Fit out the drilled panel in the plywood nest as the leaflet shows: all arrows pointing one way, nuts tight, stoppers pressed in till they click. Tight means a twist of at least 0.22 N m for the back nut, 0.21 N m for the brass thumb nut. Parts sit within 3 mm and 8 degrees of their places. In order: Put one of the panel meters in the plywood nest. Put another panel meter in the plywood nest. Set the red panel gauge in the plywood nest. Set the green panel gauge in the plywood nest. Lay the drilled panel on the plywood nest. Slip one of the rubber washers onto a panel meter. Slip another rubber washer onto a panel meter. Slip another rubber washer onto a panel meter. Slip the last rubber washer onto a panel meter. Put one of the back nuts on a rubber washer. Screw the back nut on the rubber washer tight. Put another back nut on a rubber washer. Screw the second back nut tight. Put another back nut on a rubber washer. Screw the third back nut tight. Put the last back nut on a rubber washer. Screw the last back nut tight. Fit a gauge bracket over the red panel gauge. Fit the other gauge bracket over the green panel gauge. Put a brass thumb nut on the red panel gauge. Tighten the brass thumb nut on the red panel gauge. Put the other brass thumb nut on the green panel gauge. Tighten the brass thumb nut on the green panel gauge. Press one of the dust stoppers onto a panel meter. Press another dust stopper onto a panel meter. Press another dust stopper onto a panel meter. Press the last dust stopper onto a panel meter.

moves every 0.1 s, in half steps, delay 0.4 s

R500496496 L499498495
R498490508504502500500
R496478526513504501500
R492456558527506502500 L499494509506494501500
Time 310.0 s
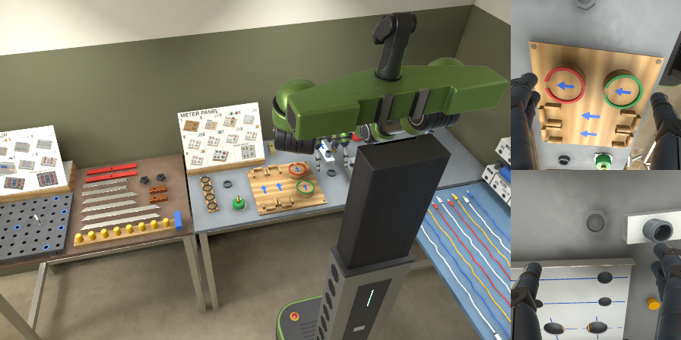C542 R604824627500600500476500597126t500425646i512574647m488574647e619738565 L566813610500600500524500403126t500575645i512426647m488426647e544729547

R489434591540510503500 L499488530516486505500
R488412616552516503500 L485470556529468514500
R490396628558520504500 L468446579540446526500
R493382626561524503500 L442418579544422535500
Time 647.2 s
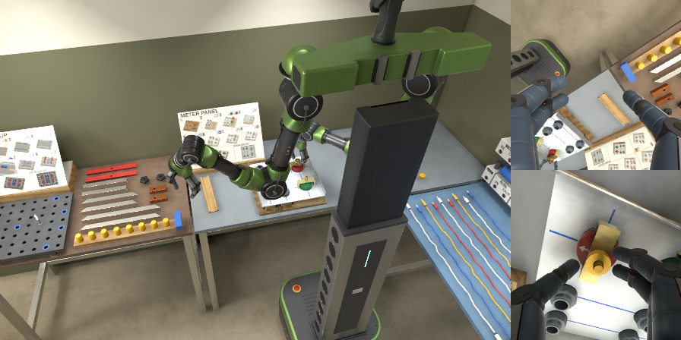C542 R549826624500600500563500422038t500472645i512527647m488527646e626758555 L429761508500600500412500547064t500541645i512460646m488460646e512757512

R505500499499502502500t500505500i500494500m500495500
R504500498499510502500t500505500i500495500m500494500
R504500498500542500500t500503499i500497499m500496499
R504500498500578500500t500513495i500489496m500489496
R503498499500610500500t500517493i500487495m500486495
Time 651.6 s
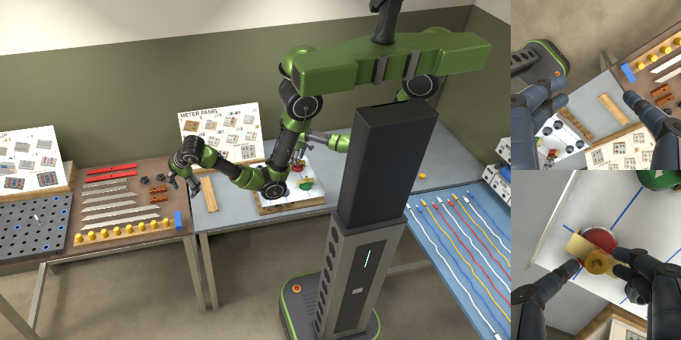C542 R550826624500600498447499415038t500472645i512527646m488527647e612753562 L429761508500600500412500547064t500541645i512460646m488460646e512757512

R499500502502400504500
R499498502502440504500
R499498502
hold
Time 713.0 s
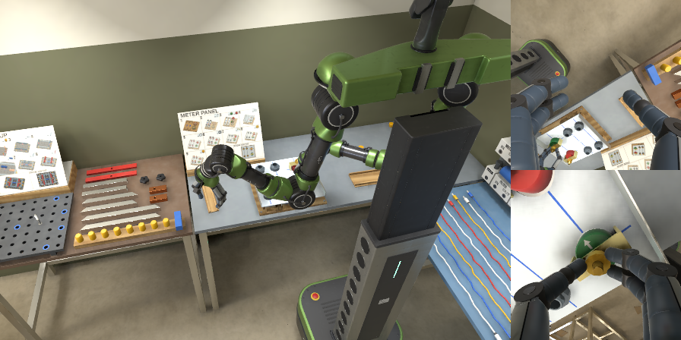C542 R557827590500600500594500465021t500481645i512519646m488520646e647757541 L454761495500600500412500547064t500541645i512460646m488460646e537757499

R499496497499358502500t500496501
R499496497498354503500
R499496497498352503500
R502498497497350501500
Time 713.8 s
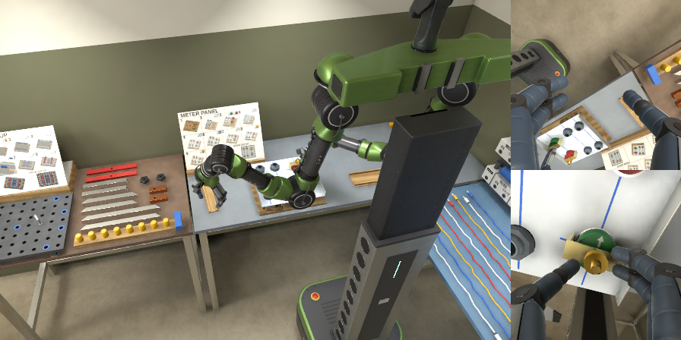C542 R557826590500600501574499567037t500472646i512526646m488527647e639754551 L454761495500600500412500547064t500541645i512460646m488460646e537757499

R505496499498352496500
R505496499500350496500
R505496499500350496500
R506498497502350497500
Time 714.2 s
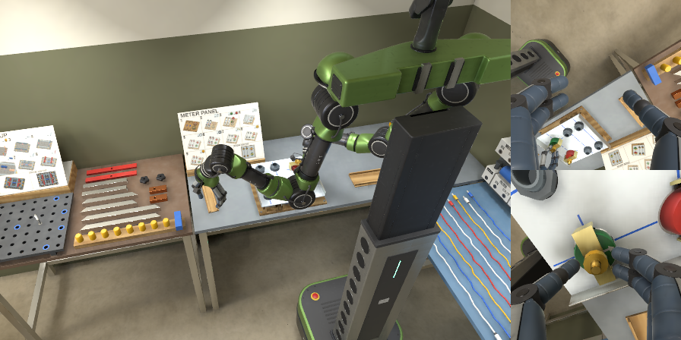C542 R557826590499600501502499600037t500472646i512526646m488527647e626747559 L454761495500600500412500547064t500541645i512460646m488460646e537757499

R505498499502352497500
R505500499501352498500
R506500501502380497500
R507500500502422497500
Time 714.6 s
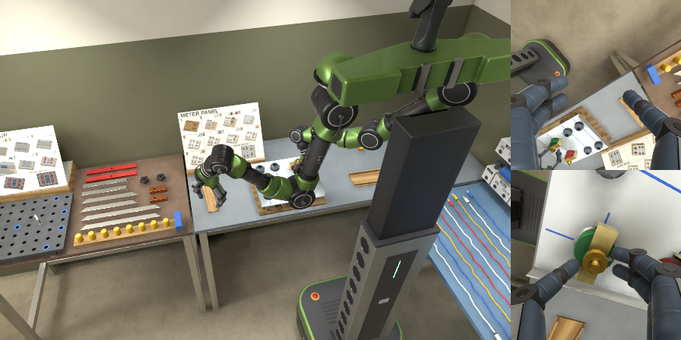C542 R557826590499600500429499570037t500472646i512526646m488527647e615739561 L454761495500600500412500547064t500541645i512460646m488460646e537757499

R504498500
hold
hold
hold
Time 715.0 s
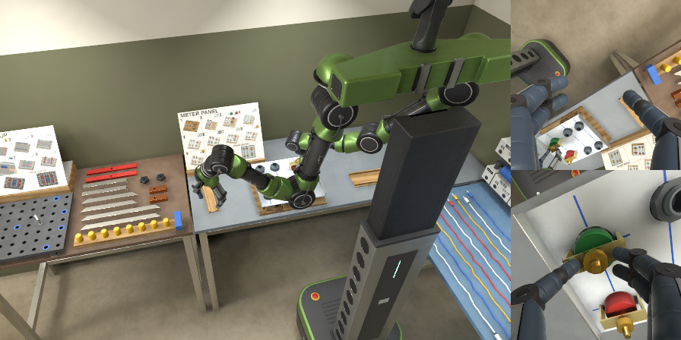C542 R558826590499600499400499499037t500472646i512526646m488527647e614741555 L454761495500600500412500547064t500541645i512460646m488460646e537757499

R504502498t500505500i500496500m500495500
R504504498502500501500
R504504498t500505500i500496500m500495500
R504502498502502501500t500505500i500496500m500495500
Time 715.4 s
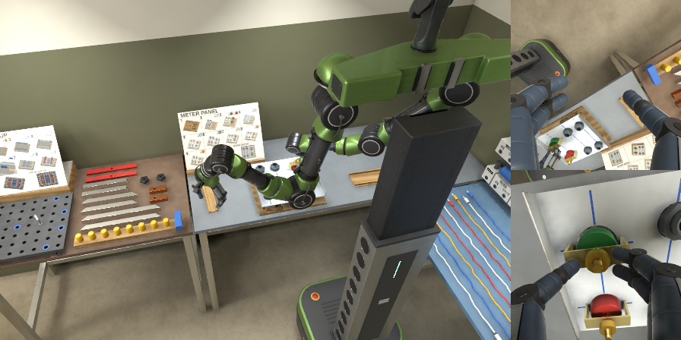C542 R558826590500600500401500483037t500472646i512526646m488527647e615742554 L454761495500600500412500547064t500541645i512460646m488460646e537757499

R502500497500520500500t500505500i500496500m500495500
R502500497500540500500t500503500i500496500
R501498498499556502500t500504498i500498499m500497499
R503498499499564502500t500513495i500492498m500491497
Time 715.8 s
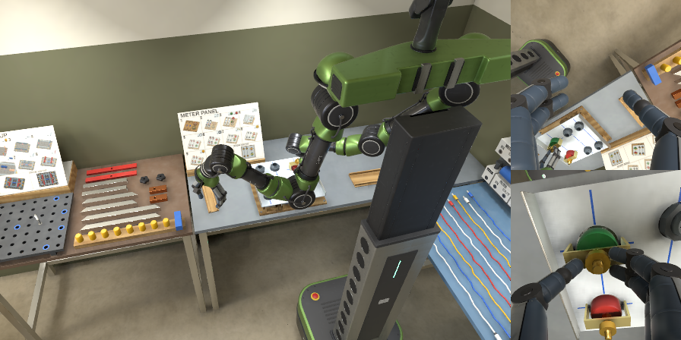C542 R558827590500600500402500483028t500477646i512523646m488522647e615742554 L454761495500600500412500547064t500541645i512460646m488460646e537757499

R504498498499566502500t500520491i500487495m500486494
R502498497500566500500
R501498498500566500500i500486495m500486495
R501496498500566500500t500518492i500485495m500486495
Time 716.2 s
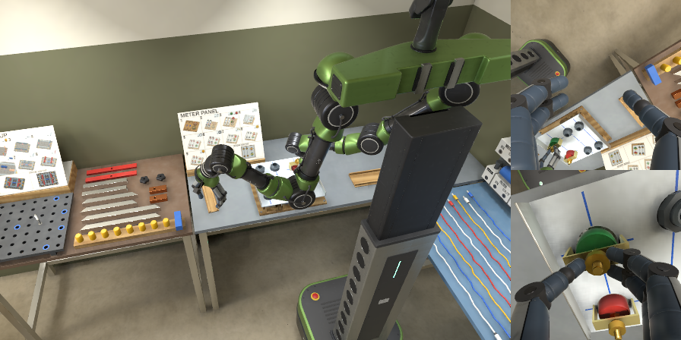C542 R558827590500600501400500499022t500480646i512520646m488519647e613740555 L454761495500600500412500547064t500541645i512460646m488460646e537757499

R501496498500568500500t500519492m500485495
R501496498499568502500
R501496498499568502500
R501496498499566502500
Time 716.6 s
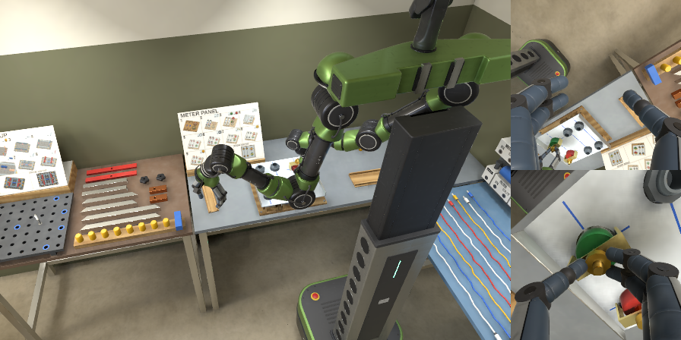C542 R558827590500600501406499535019t500482644i512520646m488518646e613738559 L454761495500600500412500547064t500541645i512460646m488460646e537757499

R501496498499566502500
R501496498499566502500
R501496498500566500500
R501496498500566500500t500518493i500486495m500487495
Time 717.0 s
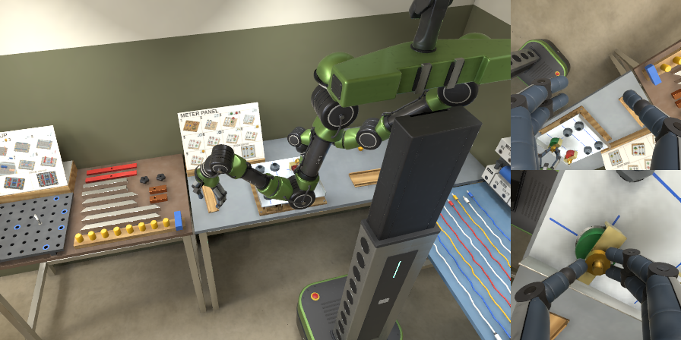C542 R558827590500600501425499566019t500482644i512519646m488517646e614739561 L454761495500600500412500547064t500541645i512460646m488460646e537757499

R500496500499566502500
R500496500499568502500
R500496500499568502500
R500496500499568502500
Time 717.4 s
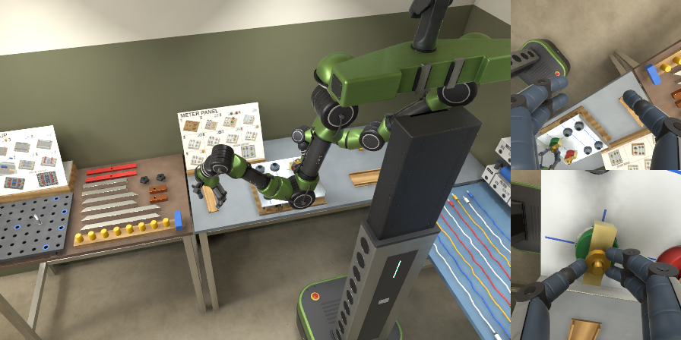C542 R558827589500600501454499589019t500482644i512519646m488517646e618741561 L454761495500600500412500547064t500541645i512460646m488460646e537757499

R500498500499566502500
R500496500499566502500t500517493i500487495
R500496500499566502500
R500496500502568501500
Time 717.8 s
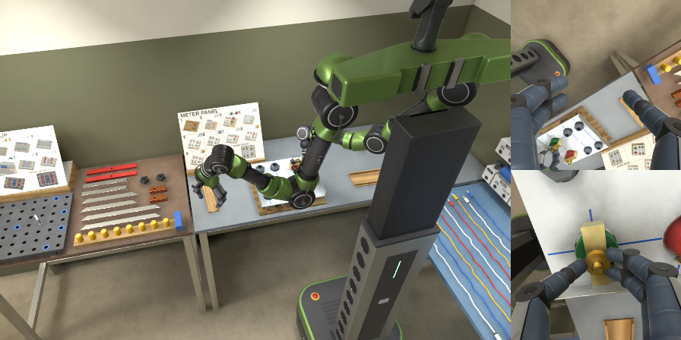C542 R558827589500600501489499599019t500482645i512519646m488517646e623745560 L454761495500600500412500547064t500541645i512460646m488460646e537757499

R500496500502566501500
R500496500502566501500
R502496501501566503500
R502496501501568503500
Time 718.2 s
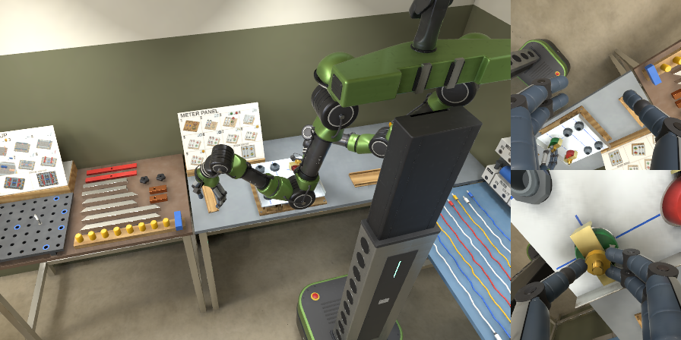C542 R557827589500600500525500597019t500482645i512519646m488517646e629748558 L454761495500600500412500547064t500541645i512460646m488460646e537757499

R502496501499568502500
R502496501499568502500
R502496501500568500500
R502496501502568501500
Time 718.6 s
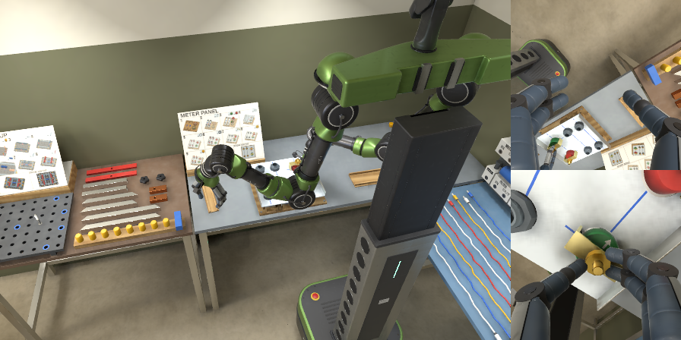C542 R557827589500600500558499581019t500482645i512519646m488518646e635752554 L454761495500600500412500547064t500541645i512460646m488460646e537757499

R502496501502568501500
R503498499502568501500t500518492i500488496m500484494
R504498498502568501500
R505498496502568501500t500517493i500491497m500482493
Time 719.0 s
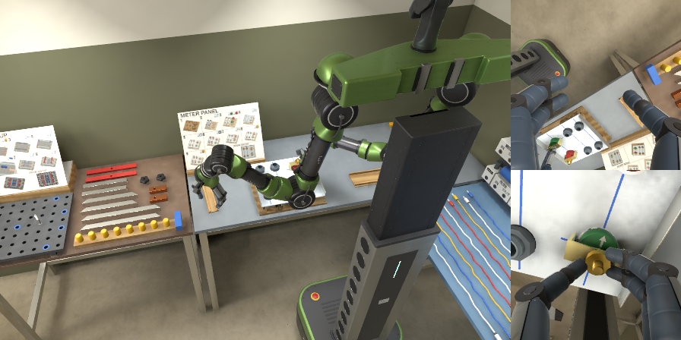C542 R557827590500600500584500555020t500481645i512519646m488518646e640754550 L454761495500600500412500547064t500541645i512460646m488460646e537757499

R505498496502568501500
R505498496500568500500
R505498496500568500500
R505498496500564500500
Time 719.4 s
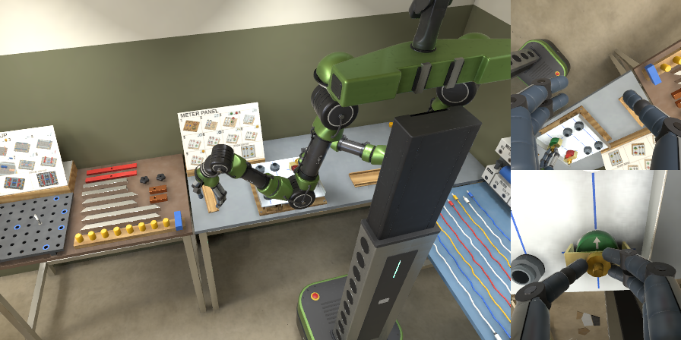C542 R557827590500600500598500521018t500483644i512516645m488521647e644756546 L454761495500600500412500547064t500541645i512460646m488460646e537757499

R503498495502548501500t500516494i500493497
hold
Rt500514495i500497499m500480493
Rt500513495
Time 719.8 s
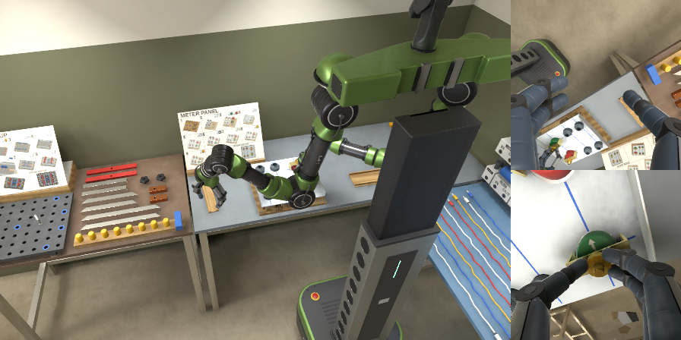C542 R557827591500600500599500485018t500483644i512515645m488520647e647757543 L454761495500600500412500547064t500541645i512460646m488460646e537757499

Rt500512495i500498499m500481493
Rt500511496i500499499m500483494
R502498497500500500500
Rm500482494
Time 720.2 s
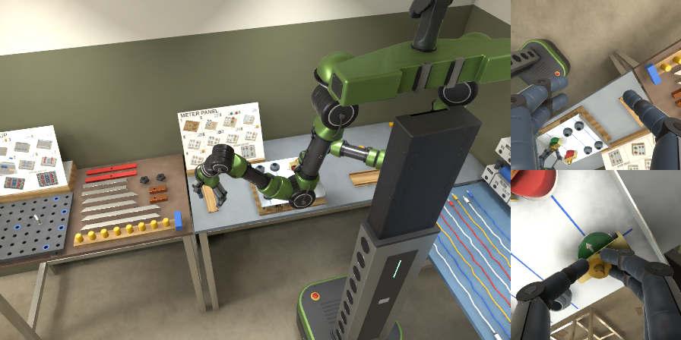C542 R557827591499600501594501465016t500484644i512513645m488521647e648758541 L454761496500600500412500547064t500541645i512460646m488460646e537757499

Ri500498499m500481493
hold
R501498498
hold
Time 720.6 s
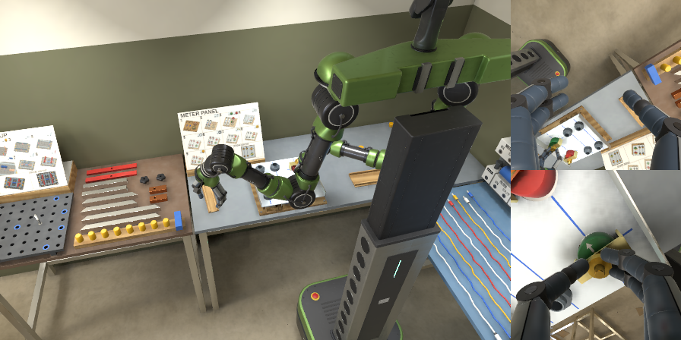C542 R557827591499600501594501465017t500484644i512514645m488522647e648758541 L454761495500600500412500547064t500541645i512460646m488460646e537757499

Rm500482494
R502498497
Rt500507498m500488497
R502498492500498500500t500502499i500499500m500496499
R502498489t500499500i500501500m500501500
Rt500498500i500502500m500502500
R504498489499490497500t500497500i500504500m500503500
R504498489499460497500t500495500i500506500m500503500
R504496489499428497500t500492500i500510500m500504499
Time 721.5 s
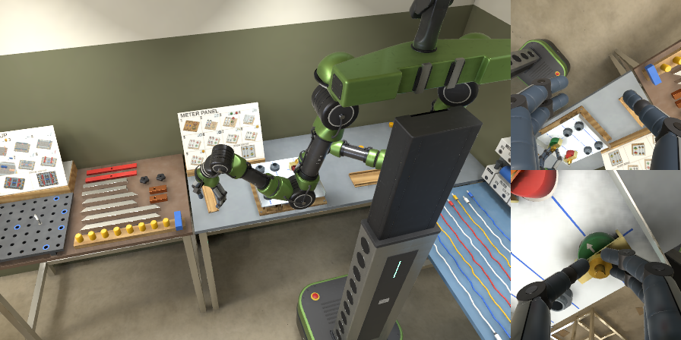C542 R557827591499600501594501465018t500484644i512514645m488523647e648758541 L454761495500600500412500547064t500541645i512460646m488460646e537757499

R505498491499402497500t500493501i500511501m500501500
R503498495500390500500t500495501
R502500501499386502500t500497501i500503501m500499500
R501502498499392502500
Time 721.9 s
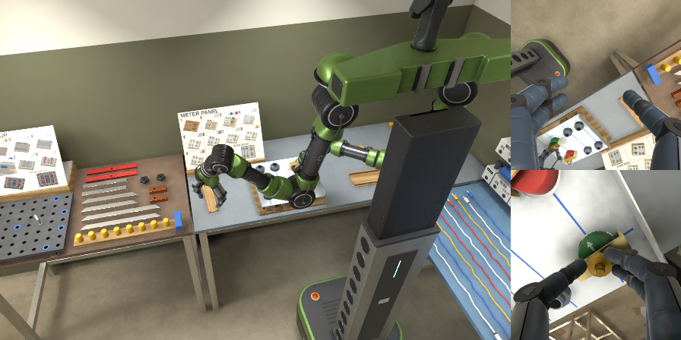C542 R557827591499600501596501470025t500480644i512518646m488526647e648758542 L454761495500600500412500547064t500541645i512460646m488460646e537757499

R500500500499422502500i500499500
hold
hold
hold
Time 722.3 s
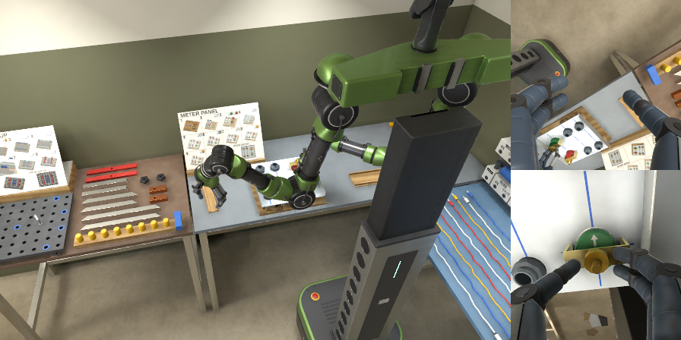C542 R557827590501600501597499525037t500473645i512528647m488528647e644756546 L454761495500600500412500547064t500541645i512460646m488460646e537757499

hold
Rt500501500i500499500m500498500
R503500499t500509500i500491500m500490500
R504500498t500511500i500488500m500488500
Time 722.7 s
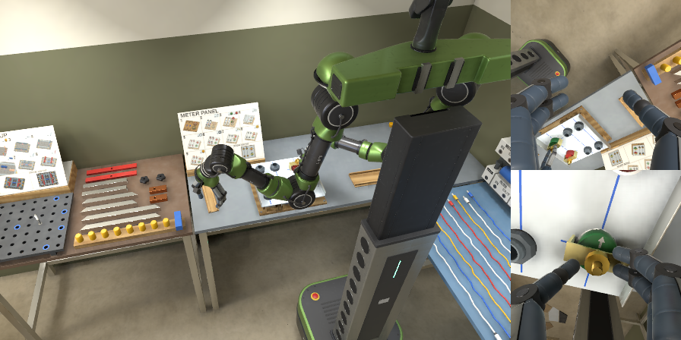C542 R557827590500600500583500556038t500472646i512527647m488527647e641755549 L454761495500600500412500547064t500541645i512460646m488460646e537757499

Rt500504499i500497499m500496499
Rt500513495i500490497m500490496
Rt500524488i500483493m500482492
Rt500531483i500476490m500476490
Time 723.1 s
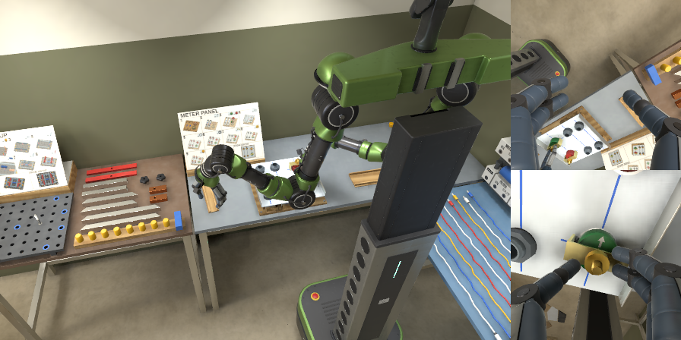C542 R557827590500600500583500556033t500475646i512525647m488525647e640754549 L454761495500600500412500547064t500541645i512460646m488460646e537757499

Rm500477490
R503498499500502500500t500530484i500476490m500476490
R503498499500514500500i500476489
R503496499500528500500
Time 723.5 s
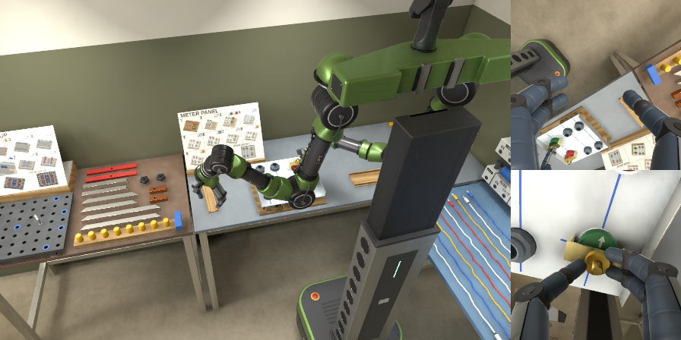C542 R557827590500600500583500556019t500482644i512518646m488517646e641755549 L454761495500600500412500547064t500541645i512460646m488460646e537757499

R503496499500538500500
R503496499500544500500
R503498499499546502500
R502498501499546502500
R502498501501548503500
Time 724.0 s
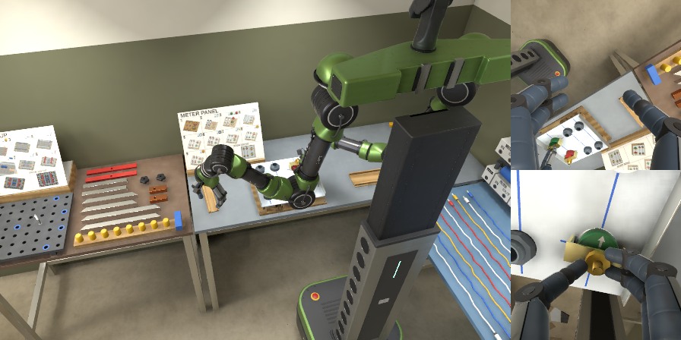C542 R557827590500600500586500552018t500482644i512518646m488517646e641755549 L454761495500600500412500547064t500541645i512460646m488460646e537757499

R503498502502546501500
R503498499502534501500i500477490m500474488
hold
R503498495
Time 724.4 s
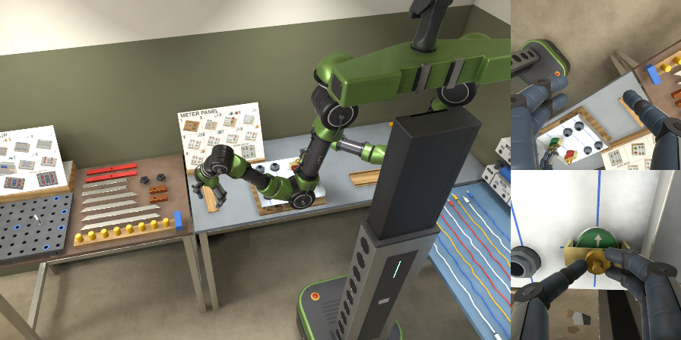C542 R557827589501600500595500531019t500482644i512518646m488518646e643756546 L454761495500600500412500547064t500541645i512460646m488460646e537757499

R503498495499504502500
Rt500529485i500480491m500472487
hold
hold
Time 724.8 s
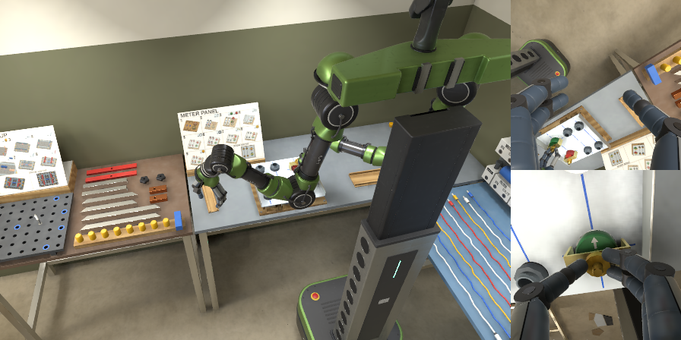C542 R557827590500600500599500512017t500482644i512515645m488519646e645757545 L454761495500600500412500547064t500541645i512460646m488460646e537757499

R503498495500512500500
R503498495500524500500
R503498495500534500500
R503498495500536500500
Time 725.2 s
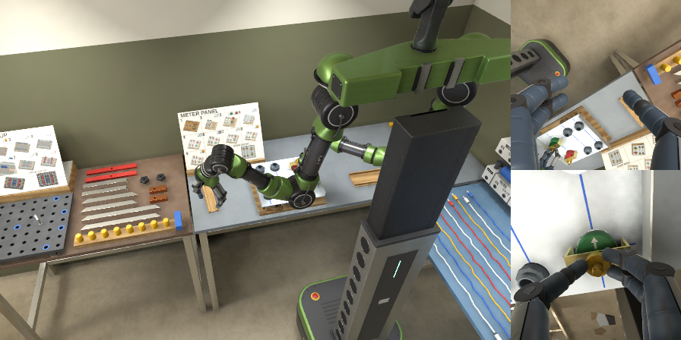C542 R557827590500600500599500511017t500483644i512515645m488519646e645757545 L454761495500600500412500547064t500541645i512460646m488460646e537757499

R503498495500538500500
R503498495500536500500
R503498495500528500500
Ri500483492m500470486
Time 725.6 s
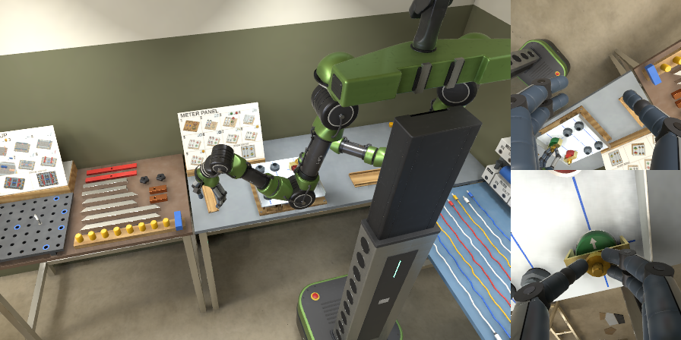C542 R557827590500600500600500502017t500483644i512515645m488520647e646757544 L454761495500600500412500547064t500541645i512460646m488460646e537757499

hold
hold
hold
hold
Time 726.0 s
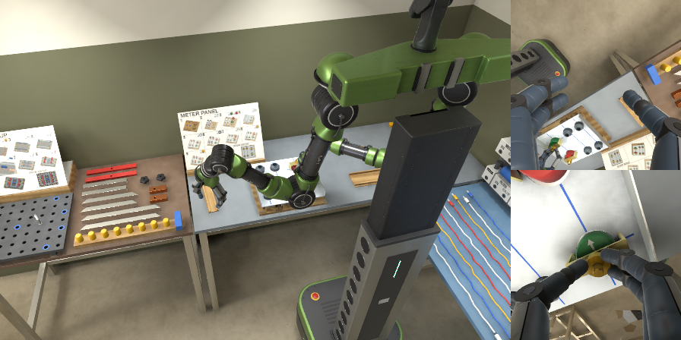C542 R557827591500600500598500483017t500483644i512514645m488520647e647757543 L454761495500600500412500547064t500541645i512460646m488460646e537757499

R502498497500502500500t500515494i500491496m500484494
R504498498500500500500t500499500i500499500m500499500
Rt500499500i500501500m500501500
R504498498t500498500i500503500m500502500
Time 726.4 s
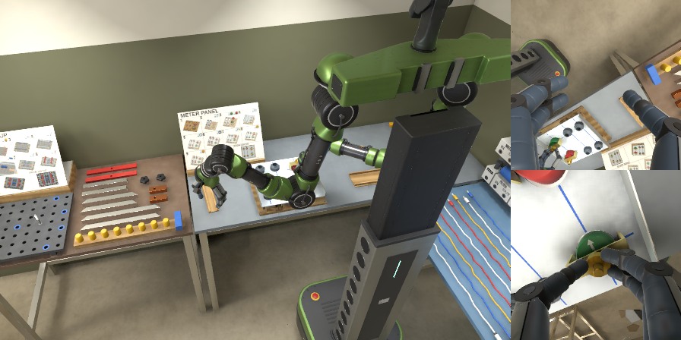C542 R557827591500600500598500481017t500483643i512514645m488520647e647757542 L454761495500600500412500547064t500541645i512460646m488460646e537757499

R503488499t500497500i500504500m500503500
R503474502500498500500t500493500i500510500m500506499
R508456518500486500500t500491501i500512501m500505500
R517446542500470500500t500494501i500508501
R530448583498446499500
